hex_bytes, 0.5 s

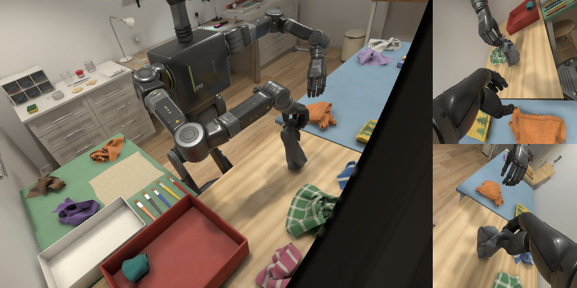R 190 613 780, 0 100 -1, 78 0 62, 2, tips 18 43 122, 21 60 126, 4 59 124, -12 54 122, -28 57 109. L 330 616 1014, -3 100 -8, 32 8 94, 44, tips 15 -17 124, 21 -76 126, 4 -77 125, -13 -77 122, -28 -79 109. Base. Camera 1619, -11 64 76, 99 17 0

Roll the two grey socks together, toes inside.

7DB5FF99B8A07FA6E7FFF8008008008008008008008008008008008008008008007FF80480180080080089A800800800800800800800800800800800800800800800800800800
